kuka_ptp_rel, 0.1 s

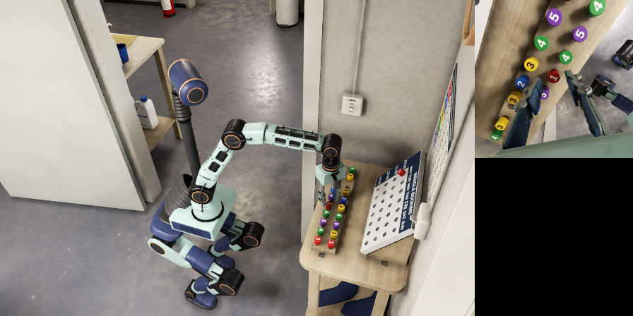R joints -13 24 -7 72 3 83 51, 559 79 859, 2 1 -100, -70 -71 -2, 45. Torso joints 53. Base. Camera 748 -1003 2115, -34 65 -68, 92 38 -10

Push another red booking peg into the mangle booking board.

PTP_REL {A1 -0.02, A2 0.00, A3 0.01, A4 1.21, A5 0.00, A6 -1.25, A7 -0.03}
